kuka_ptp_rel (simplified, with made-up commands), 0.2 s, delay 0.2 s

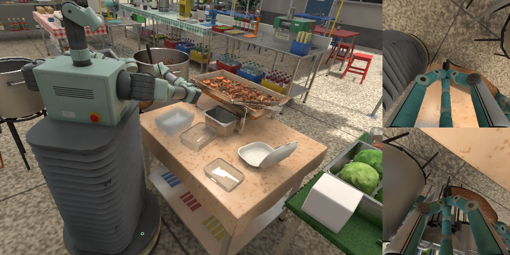R joints 61 32 -62 96 -146 93 73, 583 -101 769, 30 31 -90, -71 70 1, 0, tips 0 -4 147, 8 2 146, -10 6 147. L joints 87 11 -99 96 -130 102 69, 476 4 770, 6 7 -100, 96 26 8, 1, tips 0 9 146, 6 -4 147, -8 -6 146. Torso joints 252. Camera -740 -488 1449, 82 7 -56, 12 -99 5

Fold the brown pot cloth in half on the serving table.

R: PTP_REL {A1 -2.69, A2 1.02, A3 0.40, A4 0.73, A5 -0.56, A6 -2.39, A7 0.32}
R: GRIP(24.2)
L: PTP_REL {A1 -1.95, A2 -0.88, A3 -0.81, A4 -0.28, A5 -1.48, A6 -1.10, A7 1.58}
L: GRIP(23.7)
